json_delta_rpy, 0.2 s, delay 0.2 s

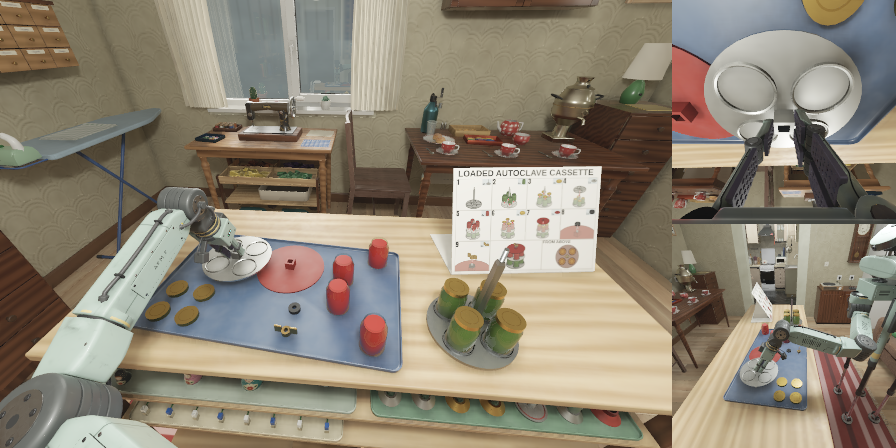R 806 339 65, 47 -5 -88, 10 99 0, 25. Base. Camera 245 7 559, 82 6 -57, 7 -100 0

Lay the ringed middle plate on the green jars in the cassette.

{"arm": {"position": {"x": -10.6, "y": -38.7, "z": 33.0}, "rotation": {"roll": 0.0, "pitch": 0.2, "yaw": 0.1}, "grip": 0.00}}
